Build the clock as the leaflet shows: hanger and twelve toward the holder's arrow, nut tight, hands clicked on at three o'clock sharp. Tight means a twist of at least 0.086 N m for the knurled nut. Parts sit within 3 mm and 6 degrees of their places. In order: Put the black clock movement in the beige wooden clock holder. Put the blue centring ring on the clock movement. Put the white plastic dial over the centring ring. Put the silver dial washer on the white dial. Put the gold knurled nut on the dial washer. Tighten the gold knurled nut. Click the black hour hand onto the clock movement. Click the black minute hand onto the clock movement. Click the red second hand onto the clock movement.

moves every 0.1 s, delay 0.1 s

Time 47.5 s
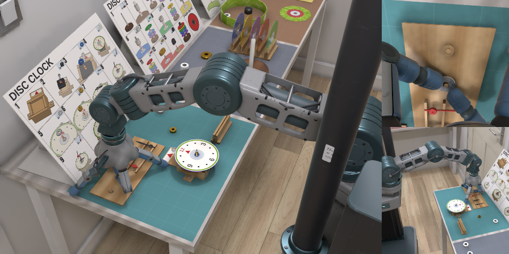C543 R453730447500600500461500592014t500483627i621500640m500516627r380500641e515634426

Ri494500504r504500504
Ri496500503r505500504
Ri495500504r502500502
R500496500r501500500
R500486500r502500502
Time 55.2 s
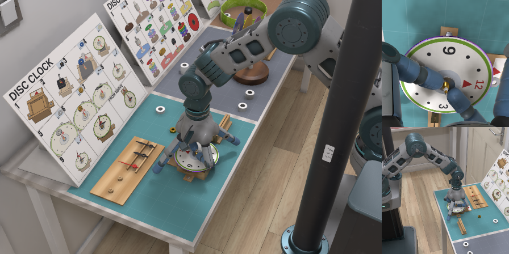C543 R503723460500600500458500591016t500482627i620500642m500517627r379500641e549607437

Rr497500497
R500498500
R500490500
R499483502
R495478511500502500500
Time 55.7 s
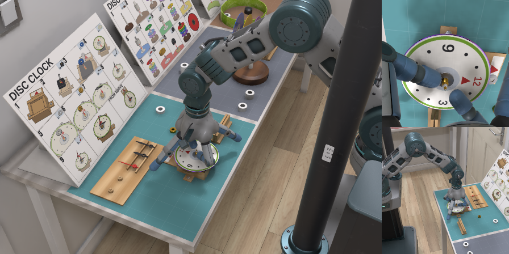C543 R503720461500600500458500591021t500480628i624500638m500520627r376500638e550606437

R489480522500504500500
R483489534500506500500
R479499541500507500500
R478506544500508500500
R478509543500508500500
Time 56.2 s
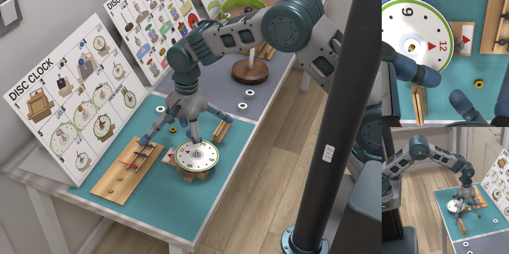C543 R495714476500600500466500594021t500480628i624500638m500520627r376500638e548609442

R480512540500507500500
R482514535501506501500
R488515524501504501500
R493513514
R497507506501501500500
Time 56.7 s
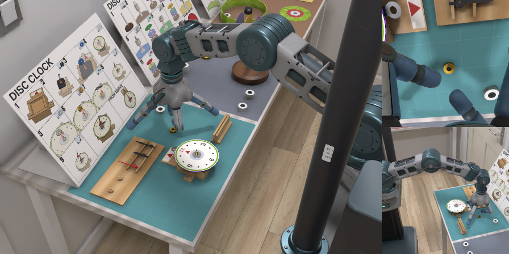C543 R486721493500600499477501597021t500480628i624500638m500520627r376500638e538627451

R499502502
hold
hold
R500505499
R500510499500500501500
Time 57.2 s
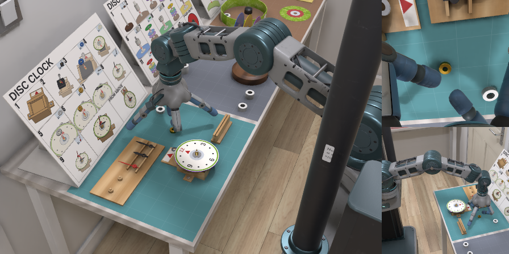C543 R486723494500600500477500597021t500480628i624500638m500520627r376500638e537630452

R500514500
R500516500
R500515500
R500512500
R500508500
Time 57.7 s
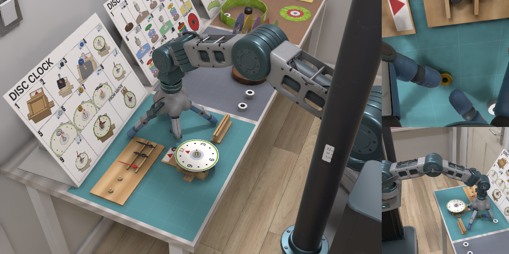C543 R486730494500600500477500597021t500480628i624500638m500520627r376500638e536634453

R500505500
R500505500
R501505500
R501505500r502500502
hold
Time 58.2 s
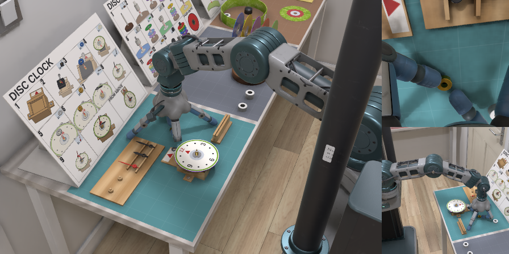C543 R485732494500600500477500597021t500480628i626500637m500520627r373500636e535635452

R501504500500500500500i499500501r503500503
Rr504500504
Rt500505500m500495500r503500503
hold
Rt500505500m500495500
Rt500505500m500495500
Rt500505500m500495500
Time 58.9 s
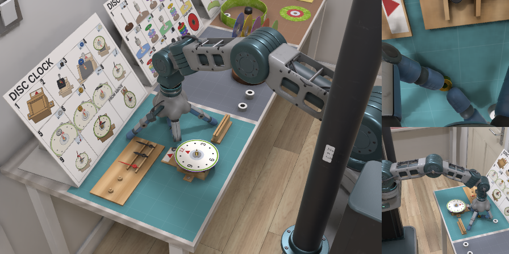C543 R485732494500600500477500597011t500485628i626500637m500515628r374500636e535635452

Rt500500499m500499499
Rt500501498i497500503m500498497r504500504
Ri495500505r506500506
Ri493500506
Ri493500507r507500507
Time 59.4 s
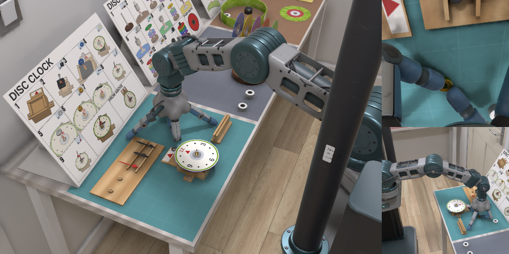C543 R485732494500600500477499597011t500485628i625500637m500515627r374500636e535635452

hold
hold
R502495500500499500500
R502485499500496500500
R502478498500482500500i494500505r506500506
R502475496500468500500
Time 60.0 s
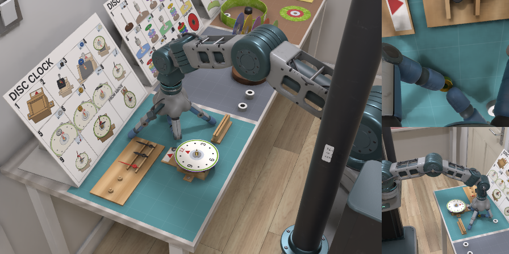C543 R486728494500600501472499596011t500485628i620500642m500515627r380500642e537631452

R504474494500460500500
R505475490500457499500i497500502
R508477486500457499500i496500503
R509481482500457499500
R511484480500457500500i496500503
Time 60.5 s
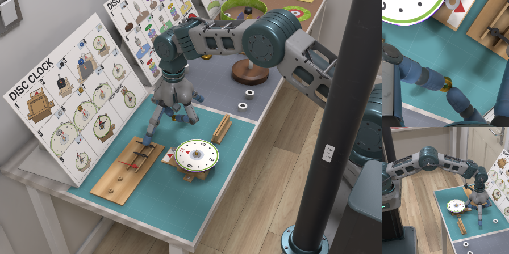C543 R488715489499600501414499551011t500485628i615500646m500515627r383500644e543620448

R512487477499457500500
R512491476499457499500
R512494475500456499500e514488489
R512496475500456500500e516489489
R514498476500457500500
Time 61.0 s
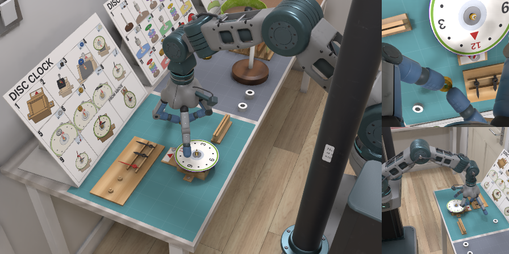C543 R494710478499600500402499480011t500485628i612500648m500515627r383500644e550612444

R513501475500457499500
R512503475500457499500
R512505477500459500500
R511508479499463499500
R508510484499474499500
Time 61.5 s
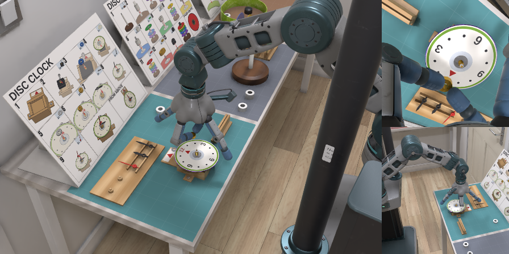C543 R501711464499600500452500413011t500485628i612500648m500515627r383500644e557607437

R505510489500485500500
R503506495500493500500
hold
hold
R500501500
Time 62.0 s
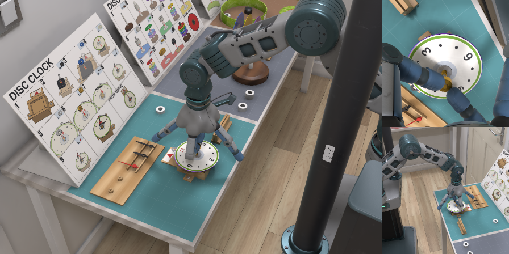C543 R503714460500600500471500404011t500485628i612500648m500515627r383500644e557607436

R500502500502500499500
R500503500504500498500
R499504500504500498500
R500505500
R500506500
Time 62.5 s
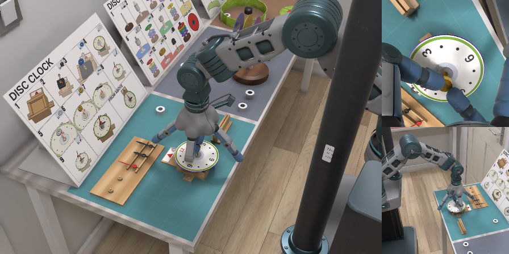C543 R503716460502600504471504404011t500485628i612500648m500515627r383500644e555608435

R500506500
R500505500
R500505500
R500506500
R500506500
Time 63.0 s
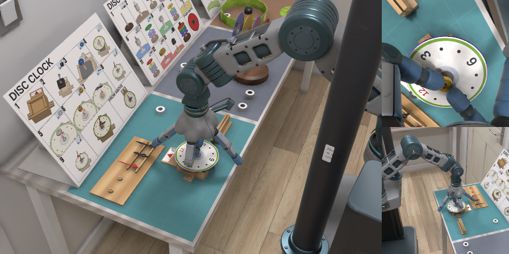C543 R503719460502600504471504404011t500485628i612500648m500515627r383500644e554610435

hold
R500499500
hold
hold
R500500500
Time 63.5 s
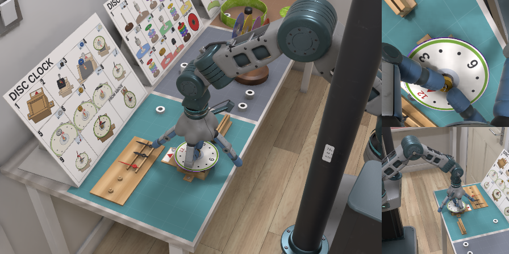C543 R503720460502600504471504404011t500485628i612500648m500515627r383500644e553610435

hold
hold
R500500500498523502500
R500501499497547503500
R500501499498556503500
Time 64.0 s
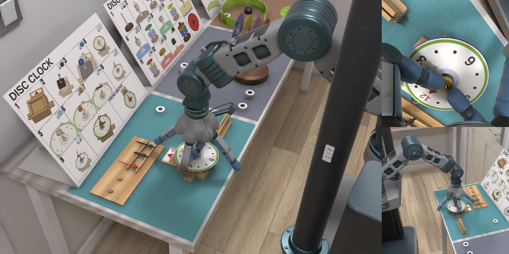C543 R503720460501600502450502413011t500485627i612500648m500515627r383500644e554610436

R499500499499557502500
R499500499499557501500i501500499m500498499
R499501499499556500500
R499501499499556500500
R499501500500557500500
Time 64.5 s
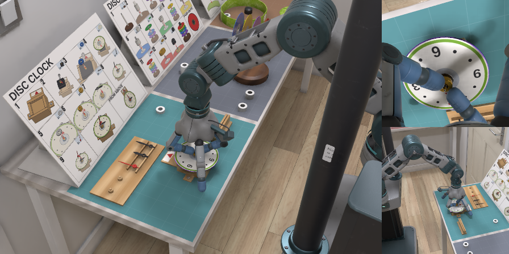C543 R503720460500600500401500511011t500486627i612500647m500516627r383500644e553608437

R498501500500557500500r499500499
R498501500500556500500
R498501501500556500500
R498501501500556501500
R498501501500556501500
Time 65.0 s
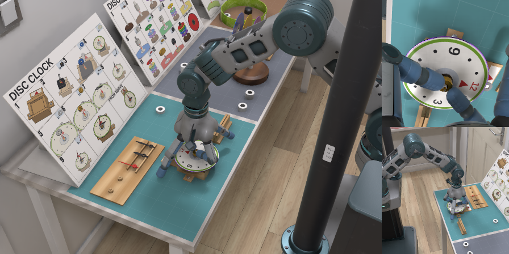C543 R502720460500600500451500587011t500485627i613500647m500515627r382500644e551607437

R499501501500557501500e499501501
R499501502500557500500
R499501502500556500500
R499501502500556500500
R499501502500557501500
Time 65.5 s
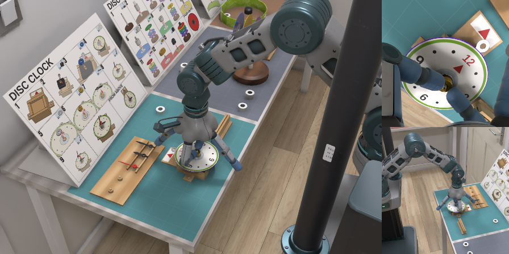C543 R502720460500600500551499586011t500485627i613500647m500515627r382500643e550607437

R500501502500557501500
R500501501500556500500
R500501501500556500500
R500501501500553500500
R500500500500533500500
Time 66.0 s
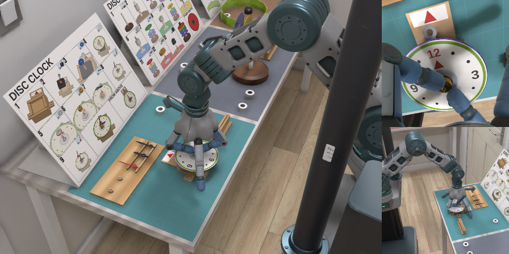C543 R503720461500600500599500490011t500486627i613500647m500516627r382500643e549605437

R500500500500512500500
hold
hold
R499500500500495500500m500498499
R499500500500490500500t500501500m500499500
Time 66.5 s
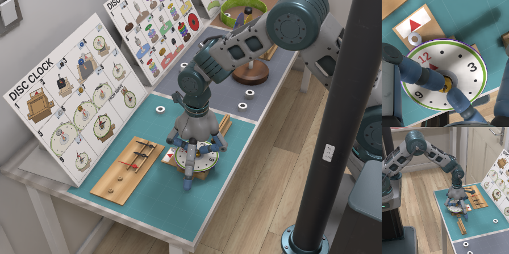C543 R503720461500600500598500480011t500486627i613500647m500516627r382500643e548605437

R499500500500479500500t500499500m500501500
R499500500500467500500t500497500m500503500
R499500500500455500500
R500500499500448500500t500497500i501500499
R500500499500444500500t500498500i506500496r497500497
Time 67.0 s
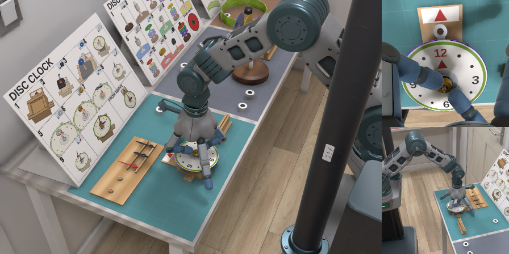C543 R502720460500600500589500546017t500483627i613500647m500519628r382500643e549605437

R500500499500443500500i508500494r496500496e505504500
R500500499500444500500i509500493r495500496
R501500499500444500500i506500495
R501500499500444500500i504500496r498500498
R500500499500444500500
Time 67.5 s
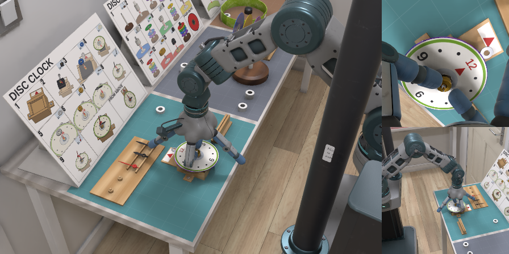C543 R502720460500600500515500599018t500482627i622500640m500519628r377500639e551607437

R501500500501444500500r499500499
R501500499501443500500
R501500499500443499500
R501500500500444499500
R501500501500444500500
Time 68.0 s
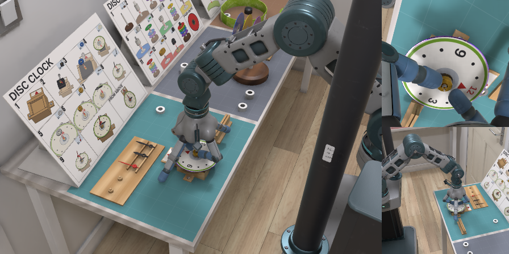C543 R503721460500600500415500553018t500482627i624500639m500519628r376500638e552608437

R500499500500444500500
R500499500500444500500
R500500500500443500500
R501500500500443500500
R501500500501444500500
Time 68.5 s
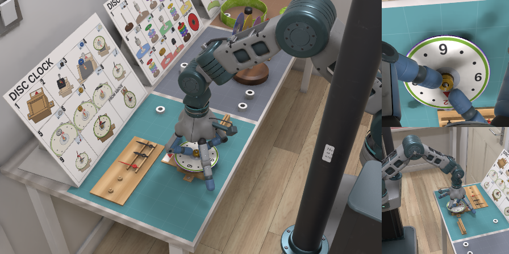C543 R503720460500600500412500453018t500482627i624500639m500519628r376500638e553609437

R500500500501444500500e504506499
R500500501500444500500
R500500500500444500500
R500500500501444500500
R500499500501443500500
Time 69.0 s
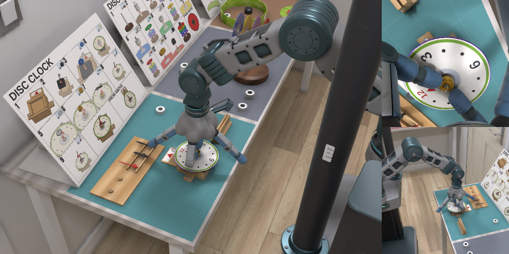C543 R503721460500600500486500401018t500482627i624500639m500519628r376500638e555611437

R500499500500444500500
R500500500500444500500
R500500500500447500500
R500500500501467500500
R500500499501488500500
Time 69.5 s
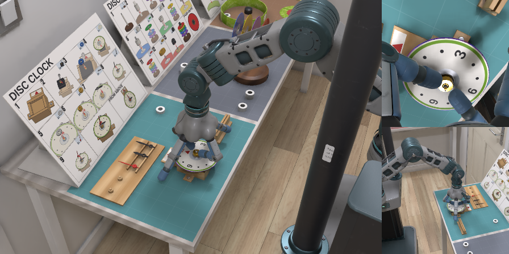C543 R503720460500600500575500434018t500482627i624500639m500519628r376500638e555611437

hold
hold
Rt500505500m500495500
hold
Rt500505500m500495500
Rt500505500
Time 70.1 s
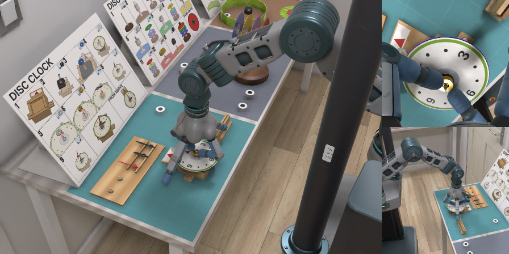C543 R503720460500600501578500437011t500485628i624500639m500516628r376500638e555611437

Rt500501499m500498498r501500501
R500501500t500501498i497500502r503500503
R500501500499504500500i496500503r504500504
R500501500499523500500i495500504r504500504
R500501500500544500500i494500505
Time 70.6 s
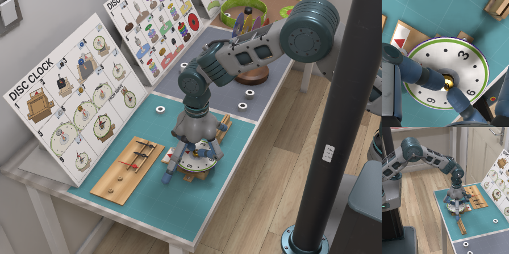C543 R503720460500600500574500432011t500486628i621500641m500516628r379500641e555611437

R500501500500554500500
R500501500500556500500i495500504r501500501
R500501500500556500500
R499501500500556500500
R499501500500556500500
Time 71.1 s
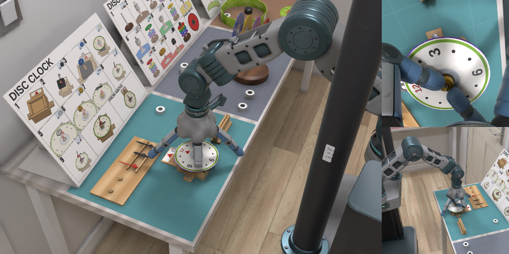C543 R503720460500600500483500401011t500486627i614500646m500516627r381500643e554610437

R499501501500556500500
R499501501500556500500e500501500
R499501500499556500500
R500501500499555500500
R499501500500555500500
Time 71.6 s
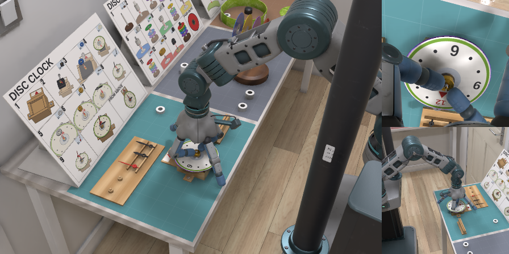C543 R503721460500600500406500465011t500486627i614500646m500516627r381500643e553609437

R499501500500556500500
R499501500499556500500
R499501501499556500500
R499501501500555500500
R499501501500555500500
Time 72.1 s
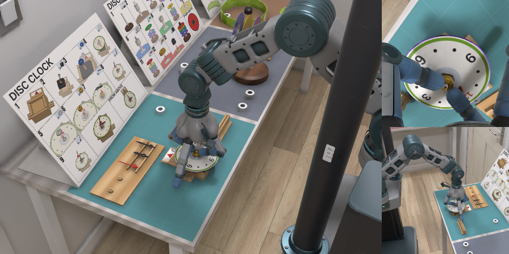C543 R503721460500600500422500562011t500485627i614500646m500515627r381500643e552608437

R499501501500556500500
R499501501500556500500
R499501501500556500500
R499501501500556501500
R499501501500556500500e500500500
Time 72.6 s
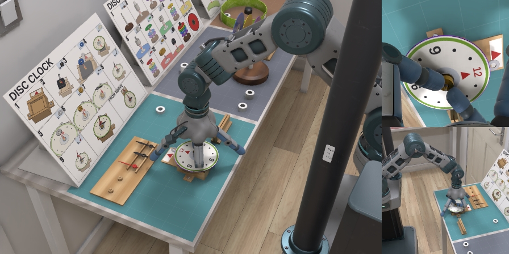C543 R503721460500600500514500599011t500485627i614500646m500515627r381500643e551606437

R499501501500556500500
R499501502500556500500
R499501502500556500500
R499501502500556500500
R500501501500555500500
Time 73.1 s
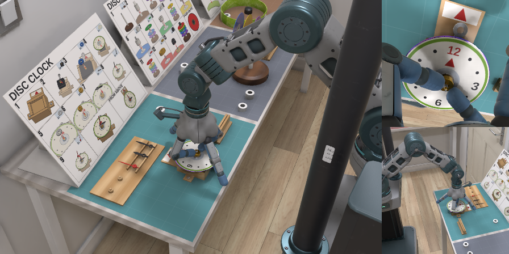C543 R503721460500600500588500548011t500485627i614500646m500516627r381500643e550606437

R500501501500552500500
R500501501500533500500
R500501501500512500500
hold
hold
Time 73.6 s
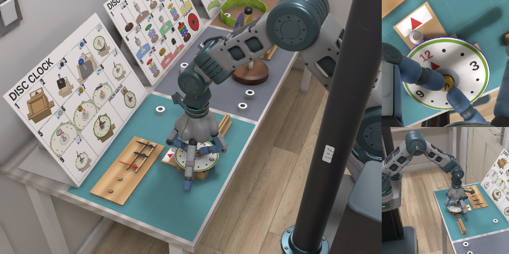C543 R503721460500600500598500479011t500486627i614500646m500516627r381500643e549605437

R500500500500500500500
hold
hold
hold
R500500501500495500500m500499500
R500500501500490500500t500501500
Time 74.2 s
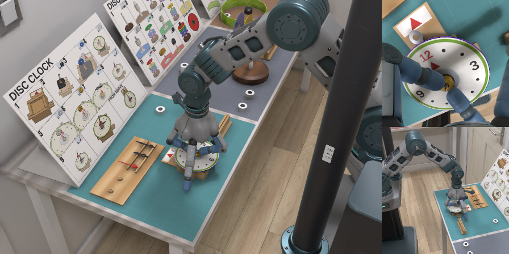C543 R503721460500600500598500479011t500486627i614500646m500516627r381500643e549605437

R500500501500479500500t500499500m500501500
R500500500500467500500t500497500m500503500
R500500500500455500500
R500500500500447500500t500497500i501500500
R501500500500444500500i505500496r497500498
